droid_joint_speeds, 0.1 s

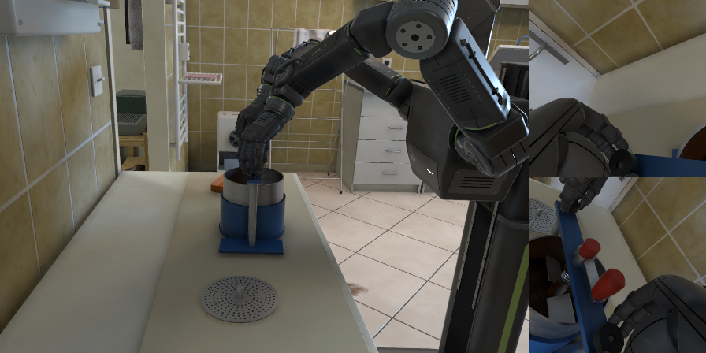R joints 125 35 -118 103 102 -43 24, 537 -61 1000, -1 0 -100, 74 67 0, 24, tips 14 21 105, 18 59 106, 3 57 105, -11 52 102, -23 54 92. L joints 140 17 -137 104 97 -70 112, 537 136 1001, 0 0 -100, -74 -67 0, 23, tips 14 -23 104, 18 -58 106, 3 -59 106, -11 -53 102, -24 -55 92. Torso joints 626. Base. Camera 538 997 1275, -3 -95 -32, -100 1 4

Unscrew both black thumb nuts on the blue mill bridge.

[0.33, -0.64, -0.29, 0.07, -0.49, -0.83, 2.65, 0.63, 0.000, -0.025, 0.000, 0.003, 0.025, 0.001, 0.000, 0.022, 0.005, 0.000, 0.028, 0.000, 0.000, 0.036, 0.000, -0.49, 1.09, 0.67, 0.27, -0.64, 0.50, -2.02, 0.63, 0.000, 0.023, 0.000, 0.000, -0.020, 0.000, -0.001, -0.023, 0.001, 0.000, -0.028, 0.000, 0.000, -0.029, 0.000, 0.004, 0.000, 0.000, 0.00]
